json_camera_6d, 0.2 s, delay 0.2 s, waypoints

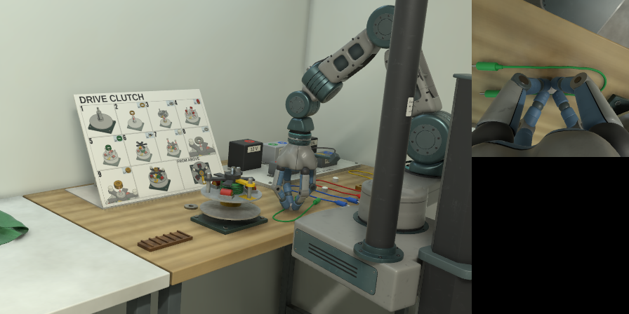R 150 119 1596, -7 97 23, -93 2 -38, 11, tips 0 -11 156, 14 0 158, 0 19 158, -15 0 158. Base. Camera 1315, 7 -97 -23
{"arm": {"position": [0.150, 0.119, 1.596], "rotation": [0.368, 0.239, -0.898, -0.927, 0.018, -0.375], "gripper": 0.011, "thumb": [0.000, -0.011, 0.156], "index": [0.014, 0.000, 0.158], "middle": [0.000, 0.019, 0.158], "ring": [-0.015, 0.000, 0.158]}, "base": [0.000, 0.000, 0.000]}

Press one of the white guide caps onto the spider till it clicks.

{"arm": {"position": [0.140, 0.093, 1.590], "rotation": [0.368, 0.238, -0.899, -0.927, 0.022, -0.373], "gripper": 0.000, "thumb": [0.000, 0.006, 0.145], "index": [-0.016, 0.000, 0.137], "middle": [0.000, -0.014, 0.138], "ring": [0.016, 0.000, 0.137]}, "base": [0.000, 0.000, 0.000]}
